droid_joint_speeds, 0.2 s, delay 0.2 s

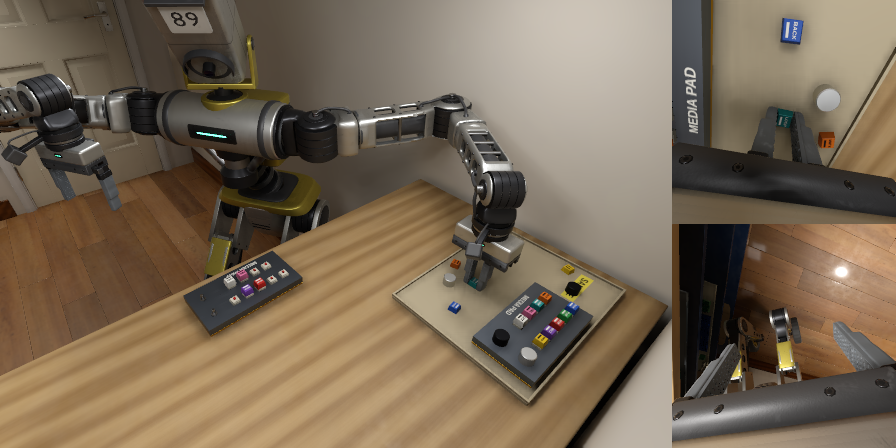R joints 102 52 -74 129 -68 105 -99, 306 -175 138, 0 0 -100, 0 -100 0, 110. L joints 83 124 -86 105 -86 87 -50, 168 592 20, 0 0 -100, -51 -86 0, 18. Torso joints 266. Base. Camera 775 509 563, -76 -26 -59, -32 95 0

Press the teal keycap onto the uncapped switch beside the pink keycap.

[0.00, 0.01, 0.00, 0.01, 0.00, 0.00, -0.01, 0.00, -0.01, 0.01, 0.08, 0.02, 0.02, 0.06, 0.03, 0.92, 0.000, 0.000, 0.000, 0.00]
